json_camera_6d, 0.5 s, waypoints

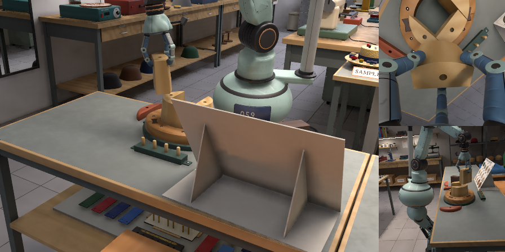R -89 -222 1327, 14 94 33, -32 35 -88, 62, tips 0 -38 147, 33 23 147, -34 19 150. Base. Camera 591, 2 -92 -39
{"arm": {"position": [-0.089, -0.222, 1.327], "rotation": [0.937, -0.016, -0.349, -0.321, 0.353, -0.879], "gripper": 0.062, "thumb": [0.000, -0.038, 0.147], "index": [0.033, 0.023, 0.147], "middle": [-0.034, 0.019, 0.150]}, "base": [0.000, 0.000, 0.000]}

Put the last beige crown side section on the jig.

{"arm": {"position": [-0.010, -0.240, 1.364], "rotation": [0.947, -0.255, 0.193, 0.280, 0.371, -0.886], "gripper": 0.047, "thumb": [0.000, -0.031, 0.146], "index": [0.021, 0.021, 0.144], "middle": [-0.017, 0.010, 0.145]}, "base": [0.000, 0.000, 0.000]}
